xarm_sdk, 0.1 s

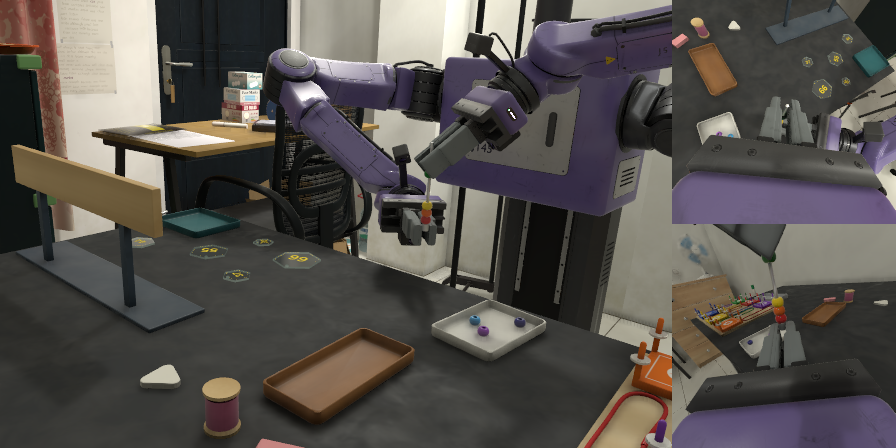R 458 45 86, 68 73 0, 73 -68 0, 9. L 466 51 184, 60 -45 -66, -58 -81 2, 13. Camera 1087 475 320, -70 -66 -29, -70 72 4
right.set_servo_cartesian([457.7, 45.1, 85.6, 55.7, -89.7, 171.1])
right.set_gripper_position(79)
left.set_servo_cartesian([465.6, 51.5, 184.5, 178.1, -48.6, -34.3])
left.set_gripper_position(118)

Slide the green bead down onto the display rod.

right.set_servo_cartesian([457.5, 45.3, 85.9, 50.1, -89.7, 176.8])
right.set_gripper_position(4)
left.set_servo_cartesian([464.3, 50.7, 152.2, 178.0, -48.6, -34.3])
left.set_gripper_position(72)
